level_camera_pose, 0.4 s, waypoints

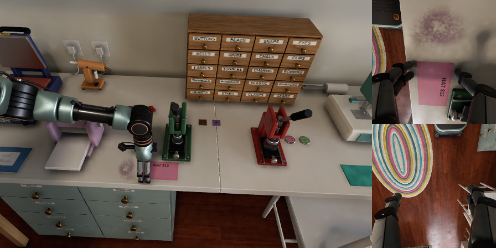R 142 426 -221, 0 100 0, 4 0 100, 126, tips 0 -75 146, 12 74 147, -12 74 147. L -117 733 506, 0 100 -1, 3 1 100, 81, tips 0 49 145, 12 -48 146, -12 -48 146. Camera 749, 2 71 71, 100 -3 0
R535607195500600500504500600126t500500500i500500500m500500500 L471683376500600499503501600081t500500500i500500500m500500500

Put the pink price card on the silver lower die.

R536607195 L471684376500600498503502600056t500487500i500513500m500512500
